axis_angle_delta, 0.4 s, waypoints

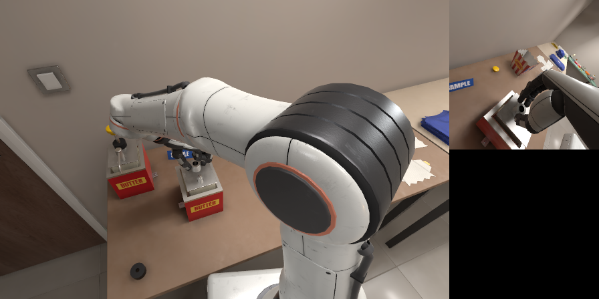R 488 213 1010, -3 -2 -100, 52 -86 0, 28, tips 21 39 177, 34 89 178, 9 89 178, -15 61 80, -31 60 72. Base. Head -4 47. Camera 21 152 1565, 68 -5 -73, -7 -100 0

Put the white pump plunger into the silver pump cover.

position: 1.3 -6.2 3.0; rotation: -0.03 0.03 1.00 2.5; gripper: 1.6; thumb: 0.1 1.0 -0.2; index: -0.1 -0.5 -0.1; middle: 0.0 -0.4 -0.2; ring: 0.1 -0.4 1.1; little: 0.1 -0.3 0.9
base: 0.0 0.0 0.0
